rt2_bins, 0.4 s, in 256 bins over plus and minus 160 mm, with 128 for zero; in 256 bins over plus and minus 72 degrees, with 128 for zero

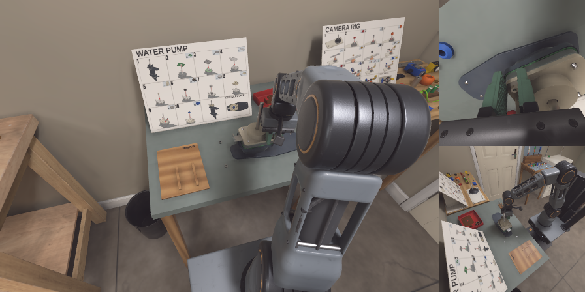R 431 -137 95, 2 2 -100, 28 96 3, 18. Base. Head -14 49. Camera 16 147 590, 64 -16 -75, -25 -97 0

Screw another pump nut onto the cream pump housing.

0 128 123 128 126 127 172 214 128 128 128 128 128
